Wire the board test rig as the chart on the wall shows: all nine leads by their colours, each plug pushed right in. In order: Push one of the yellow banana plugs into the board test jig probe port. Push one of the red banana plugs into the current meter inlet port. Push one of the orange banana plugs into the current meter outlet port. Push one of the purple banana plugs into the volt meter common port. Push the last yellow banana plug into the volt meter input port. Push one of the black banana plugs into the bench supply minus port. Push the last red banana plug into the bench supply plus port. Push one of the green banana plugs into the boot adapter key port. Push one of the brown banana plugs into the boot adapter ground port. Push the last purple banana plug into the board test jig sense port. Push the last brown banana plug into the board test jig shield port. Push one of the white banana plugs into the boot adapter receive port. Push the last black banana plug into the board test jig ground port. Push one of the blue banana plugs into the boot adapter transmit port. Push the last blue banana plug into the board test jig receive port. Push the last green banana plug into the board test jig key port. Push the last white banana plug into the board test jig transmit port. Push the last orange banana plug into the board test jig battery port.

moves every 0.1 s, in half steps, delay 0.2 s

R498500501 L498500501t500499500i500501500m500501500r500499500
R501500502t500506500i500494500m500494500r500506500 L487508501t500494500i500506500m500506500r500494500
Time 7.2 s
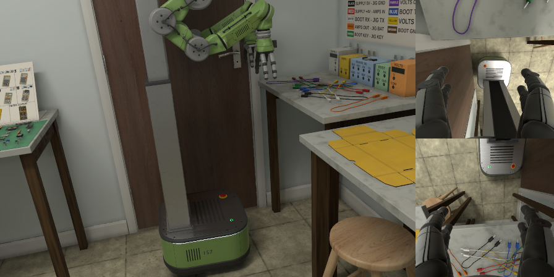C521 R556579646500600500488500599126t518426647i518574647m482574647r482426647e485544632 L551579724500600500512500401126t518574647i518426647m482426647r482574647e479544731

R502500506t500512500i500489500m500489500r500511500 L471524504501500502500t500488500i500512500m500512500r500488500
R504502514t500511500i500489500m500489500r500511500 L452542510500500504500t500489500i500511500m500511500r500489500
R505502517t500509499i500490499m500490499r500510499 L434558513498500505500t500491500i500511500m500511500r500489500
R509504520t500506500i500489500m500489500r500511500 L422568516498500505500t500494500i500511500m500511500r500489500
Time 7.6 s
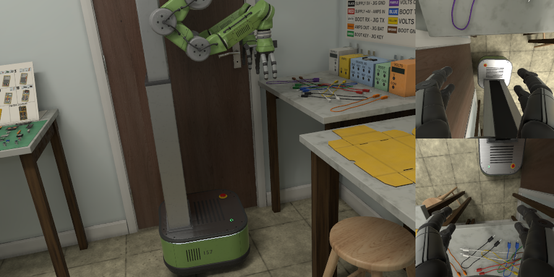C521 R556580647500600500488500599114t518435647i518565647m482565647r482435647e486544632 L547583725499600500512500401113t518565647i518436647m482436647r482565647e477545731

R509504520t500505500i500489500m500489500r500511500 L419572515501500506500t500495500i500511500m500511500r500489500
R509504520t500505500i500488500m500488500r500512500 L421572515501500506500t500495500i500511500m500511500r500489500
R509504520t500507500i500489500m500489500r500511500 L421572515499500507500t500493500i500511500m500511500r500489500
R509504520t500508500i500489500m500489500r500511500 L423574514499500507500t500492500i500511500m500511500r500489500
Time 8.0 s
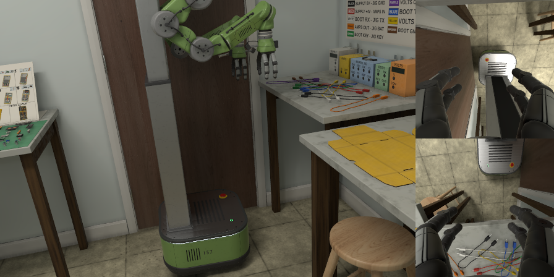C521 R558581650500600500488500599095t518443647i518553647m482553647r482447647e489545632 L533595728496600499512500401094t518557647i518447647m482447647r482553647e462553732

R509504520t500508500i500488500m500488500r500512500 L426576510501500506500t500492500i500511500m500511500r500489500
R511506519t500509500i500488500m500488500r500512500 L429580507501500506500t500491500i500510500m500510500r500490500
R511504521t500509500i500488500m500488500r500512500 L428582505499500507500t500491500i500505500m500505500r500495500
R510504522t500509500i500488500m500488500r500512500 L432584503499500507500t500492500i500504500m500504500r500496500
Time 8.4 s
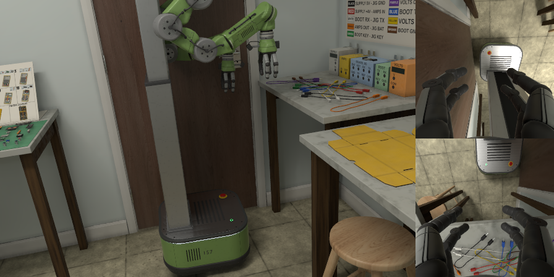C521 R561582655500600500488500599068t518454647i518538647m482538647r482462647e492546633 L515613731491600499512500401068t518546647i518462647m482462647r482538647e446557731

R509504520t500511500i500494500m500494500r500506500 L435584502501500506500t500500499
R511504519t500512500i500494500m500494500r500506500 L439586500501500506500t500492499i500515497m500515497r500485497
R511504519t500512500 L440588498498500505500t500497500i500501500m500501500r500499500
R509506520t500504499i500491498m500491498r500509498 L441588495498500505500t500495500i500497500m500497500r500503500
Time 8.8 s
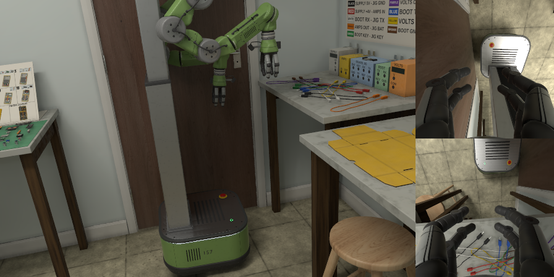C521 R563583660500600500488500599044t518467647i518526647m482526647r482474647e495547635 L501631731485599498512500401056t518539646i518467647m482467647r482533647e435557729

R509504520t500512496i500479493m500479493r500521493 L443590494500500504500
R511504519t500503499i500497499m500497499r500503499 L443590494500500504500
R511504519t500501501i500507502m500507502r500493502 L446590495500500504500
R511504521t500497502e512498508 L446588495500500504500
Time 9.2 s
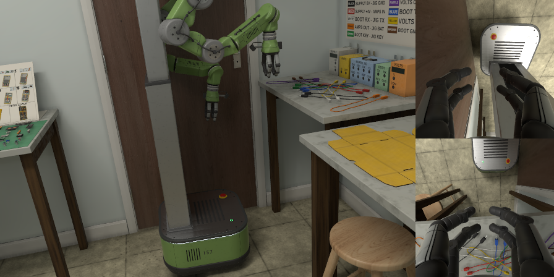C521 R565584663500600500488500599023t518476645i518516645m482516645r482484645e498549636 L490648731481598498512500401049t518534646i518468646m482468646r482532646e431558729

R509504520 L445588493500500504500
R507504517 L450578496500500504500
R507502512 L462560497499500503500
R506502508i500501500m500501500r500499500 L477536497
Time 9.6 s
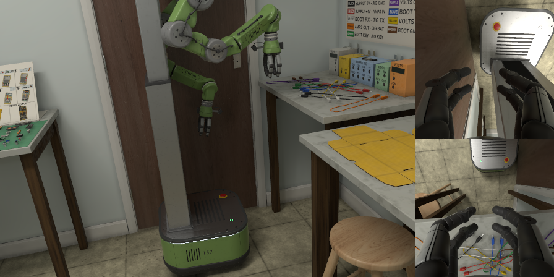C521 R567585668500600500488500599029t518477646i518522646m482522646r482478646e502549638 L477670729476597498512501401050t518533646i518467646m482467646r482533646e431561731

L490514498
L497500499500500500500
hold
hold
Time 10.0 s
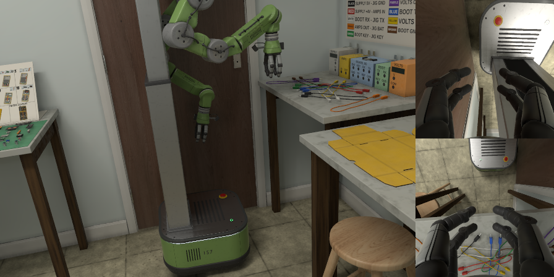C521 R568585670500600500488500599030t518477646i518523647m482523647r482477647e503549639 L473677729476597497512500401050t518533646i518467646m482467646r482533646e432563733

B503500500
B512500502
B525500504
B537501506
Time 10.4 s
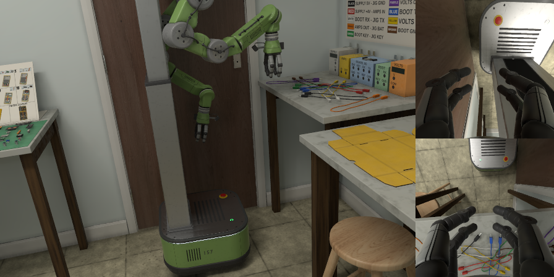C521 R568585670500600500488500599030t518477646i518523647m482523647r482477647e503549639 L473676729476597497513500401050t518533646i518467646m482467646r482533646e433563733

B547501507
B555501507
B559501508
B560502509
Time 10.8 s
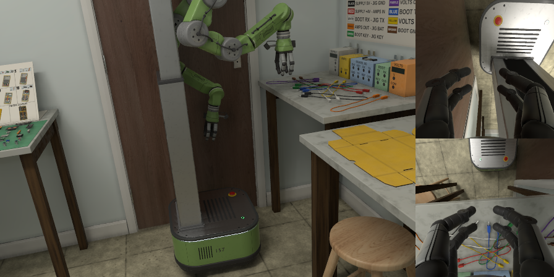C521 R585585674500600500486500599030t518477646i518523647m482523647r482477647e518549642 L489676731476597497514500401050t518533646i518467646m482467646r482533646e446563734

B558502509
B554501508
B547501506
B537501505
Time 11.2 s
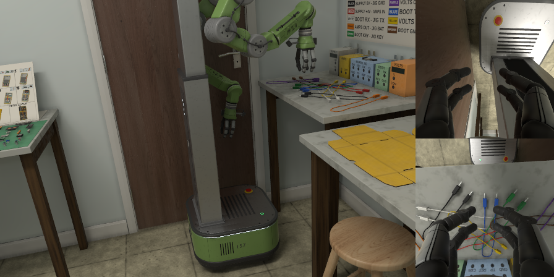C521 R610586681500600500483500599030t518477646i518523647m482523647r482477647e543549647 L513676736475597496517500401050t518533646i518467646m482467646r482533646e469563738

L497500499 B526500504
B514500502
hold
hold
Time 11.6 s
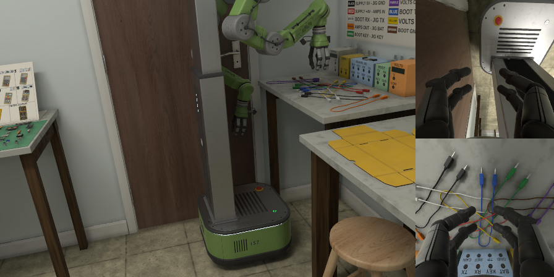C521 R625586686499600500482500598030t518477646i518523647m482523647r482477647e560549650 L527676739475597495518500402050t518533646i518467646m482467646r482533646e484563740

hold
hold
hold
hold
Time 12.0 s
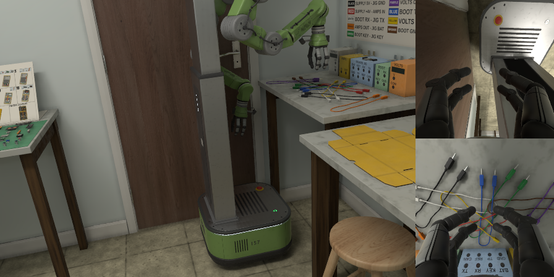C521 R624585685500600500482500598030t518477646i518523647m482523647r482477647e561549651 L526676739476597496518500402050t518533646i518467646m482467646r482533646e485563740

hold
hold
hold
R518506507500480500500
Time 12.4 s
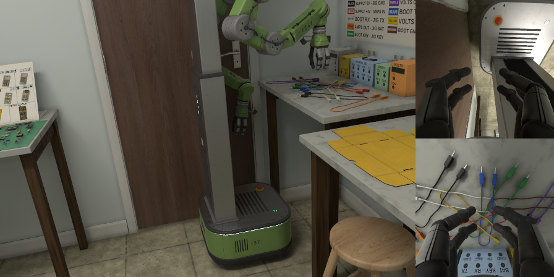C521 R625586685500600500482500598030t518477646i518523647m482523647r482477647e561549651 L526676739476597496518500402050t518533646i518467646m482467646r482533646e486563740

R542516517500460500500e533494516
R568526525500452500500e552494525
R583532531500450500500
R593534534501450497500
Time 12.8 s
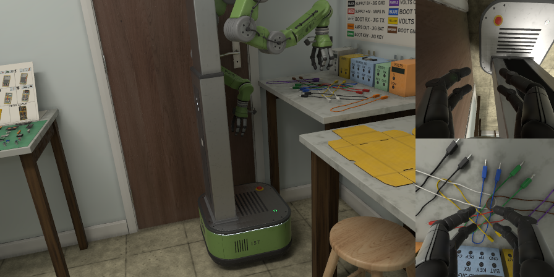C521 R629587687500600500469500595030t518477646i518523647m482523647r482477647e565549652 L526676739476597496518500402050t518533646i518467646m482467646r482533646e486563740

R594534535503450497500
R588538532501452497500
R577542527501454497500
R549544518503462497500
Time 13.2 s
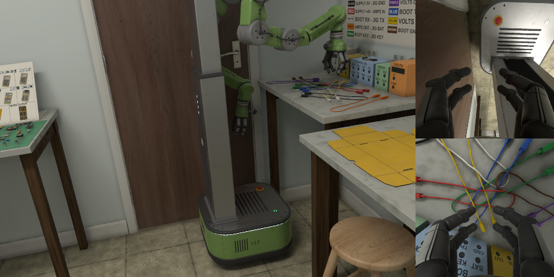C521 R649595695499600499434500575030t518477646i518523647m482523647r482477647e581548660 L526676739476597496518500402050t518533646i518467646m482467646r482533646e486563740

R520542506503472497500
R503526501
hold
R497500499501498497500
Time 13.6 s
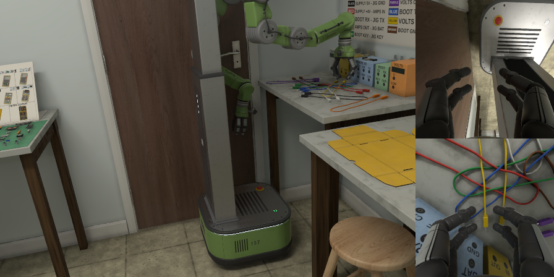C521 R659604698499600500418499557030t518477646i518523647m482523647r482477647e590548664 L526676739476597496518500402050t518533646i518467646m482467646r482533646e486563740

hold
hold
R498510501500502500500t500502500i500497500m500497500r500503500
R499520503t500505500i500495500m500495500r500505500
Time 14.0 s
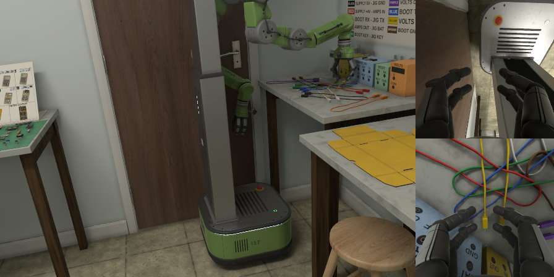C521 R658605698500600500417500556030t518477646i518523647m482523647r482477647e590549664 L526676739476597496518500402050t518533646i518467646m482467646r482533646e486563740

R498522501
R498518501t500504500i500495500m500495500r500505500
R499510498t500504500i500495500m500495500r500505500
R499504498t500504500i500495500m500495500r500505500
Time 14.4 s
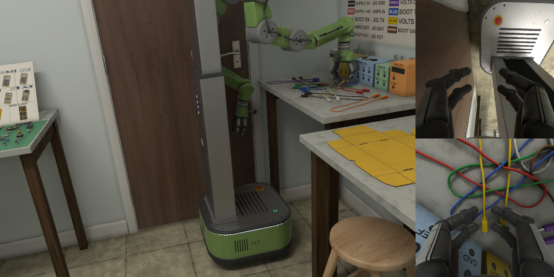C521 R658609699500600500417500556021t518482646i518519647m482519647r482481647e590550664 L526676739476597496518500402050t518533646i518467646m482467646r482533646e486563740

Rt500504500i500495500m500495500r500505500
Rt500504500i500495500m500495500r500505500
R499502498t500504500i500494500m500495500r500505500
Rt500504501i500494500m500500499r500500499
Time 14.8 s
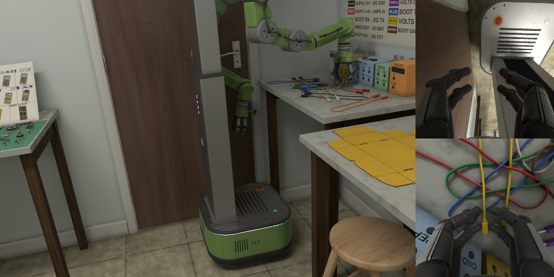C521 R658610699500600500417500556013t518486646i518515647m482514647r482486647e590551664 L526676739476597496518500402050t518533646i518467646m482467646r482533646e486563740

Rt500504500i500496499m500500499r500500499
Rt500505500i500499499
Rt500506500i500499499
Rt500505500
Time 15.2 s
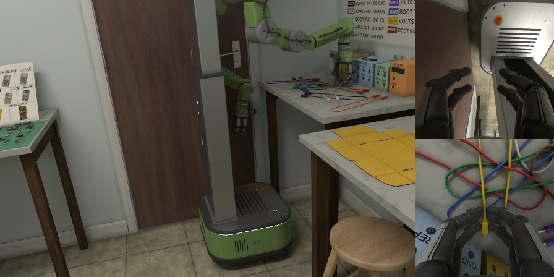C521 R658610699500600500417500556004t518492647i518512647m482513647r482487647e590551664 L526676739476597496518500402050t518533646i518467646m482467646r482533646e486563740

Rt500506500
Rt500511494i500483493m500484493r500516493
Rt500521487i500467482m500469483r500531483
Rt500529479i500456470m500459472r500541472
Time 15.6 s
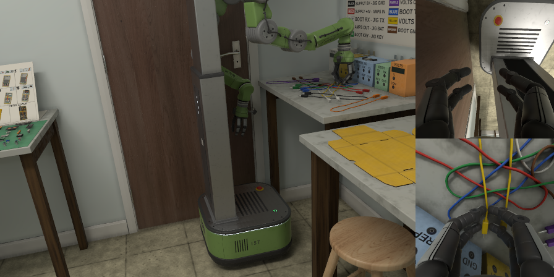C521 R658610698500600500417500556001t518497648i518513647m482513647r482487647e590551664 L526676739476597496518500402050t518533646i518467646m482467646r482533646e486563740

Rt500528480i500458471m500460473r500539473
R499494498500504500500i500459472r500539474
R499478498500510500500t500525482
R500470500502530499500
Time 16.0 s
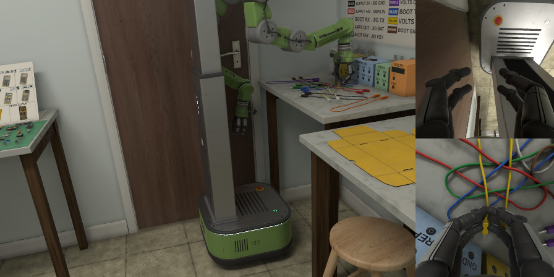C521 R658610699500600500417500556000t519500645i518508645m482511646r482490645e590551664 L526676739476597496518500402050t518533646i518467646m482467646r482533646e486563740

R500474500500560500500
R499478498500582500500
R498480496500590500500
R502484490500574500500
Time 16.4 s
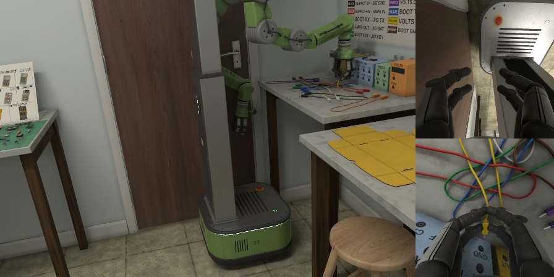C521 R659605698500600500439500579000t519499645i518509646m482511646r482490645e590550664 L526676739476597496518500402050t518533646i518467646m482467646r482533646e486563740

R510488483500546500500
R510494483500522500500
hold
hold
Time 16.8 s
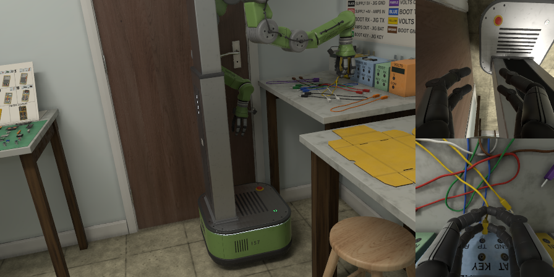C521 R660602696500600500480500598000t519499645i518509646m482511646r482490645e591551664 L526676739476597496518500402050t518533646i518467646m482467646r482533646e486563740

hold
hold
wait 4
R498494501
R498490501
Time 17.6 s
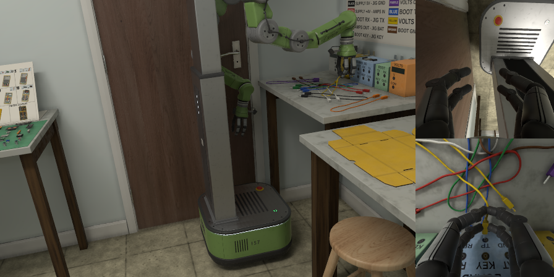C521 R660602696500600500481500598000t519499645i518509646m482511646r482490645e591551663 L526676739476597496518500402050t518533646i518467646m482467646r482533646e486563740

hold
hold
hold
hold
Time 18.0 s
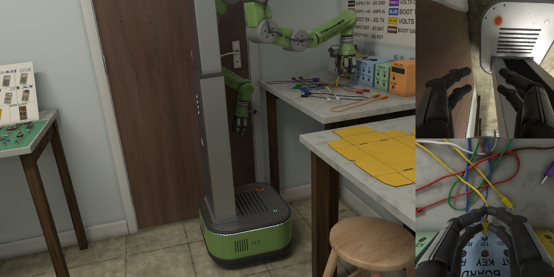C521 R660601696500600500481500598000t519499645i518509646m482511646r482490645e591550664 L526676739476597496518500402050t518533646i518467646m482467646r482533646e486563740

R497494499
R497492499
R497492499
hold
R500498500
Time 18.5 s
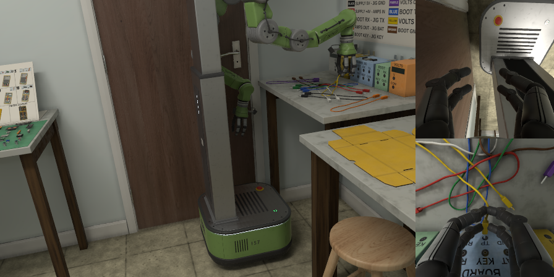C521 R660600696500600500481500598000t519499645i518509646m482511646r482490645e591550663 L526676739476597496518500402050t518533646i518467646m482467646r482533646e486563740

hold
hold
hold
hold
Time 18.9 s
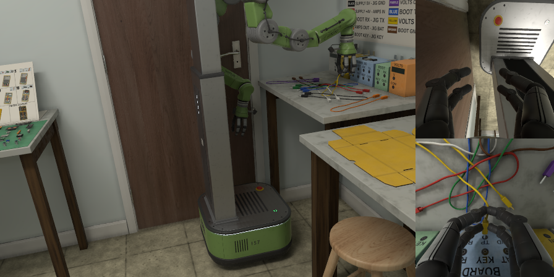C521 R660600696500600500481500598000t519499645i518509646m482511646r482490645e591550664 L526676739476597496518500402050t518533646i518467646m482467646r482533646e486563740

hold
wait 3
R503512497500496500500
R509522496500492500500
R510520498500492500500
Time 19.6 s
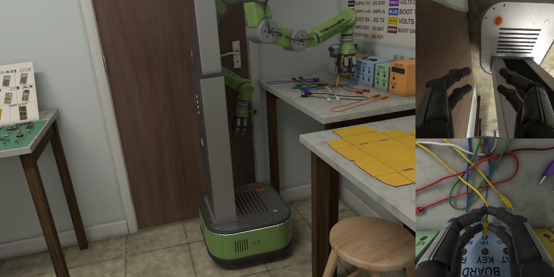C521 R660600696500600500481500598000t519499645i518509646m482511646r482490645e591550664 L526676739476597496518500402050t518533646i518467646m482467646r482533646e486563740

R512508502
R512504502
R512502502
R509502500
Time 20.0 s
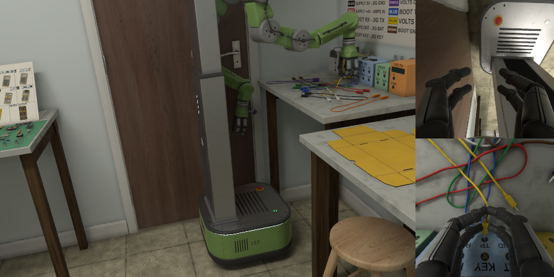C521 R663603696500600500477500597000t519499645i518509646m482511646r482490645e593550664 L526676739476597496518500402050t518533646i518467646m482467646r482533646e486563740

R509500500
R506500499r500538474
hold
hold
